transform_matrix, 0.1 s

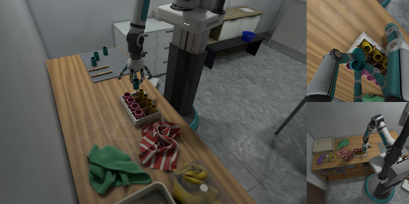R 508 78 146, 0 -1 -100, 53 85 -1, 32, tips 0 -23 146, 92 -30 144, 14 20 146, -14 20 146, -93 -30 143. Base. Camera 1054 738 769, -54 -50 -68, -71 70 5
matrix: -0.847 0.531 0.001 0.508 0.531 0.847 -0.009 0.078 -0.006 -0.007 -1.000 0.146; gripper: 0.032; thumb: 0.000 -0.023 0.146; index: 0.092 -0.030 0.144; middle: 0.014 0.020 0.146; ring: -0.014 0.020 0.146; little: -0.093 -0.030 0.143
base: 0.000 0.000 0.000

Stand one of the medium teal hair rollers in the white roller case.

matrix: -0.915 0.404 -0.001 0.533 0.404 0.915 0.003 0.141 0.002 0.002 -1.000 0.146; gripper: 0.017; thumb: 0.000 -0.012 0.141; index: 0.089 -0.029 0.145; middle: 0.009 0.012 0.142; ring: -0.008 0.011 0.141; little: -0.090 -0.030 0.145
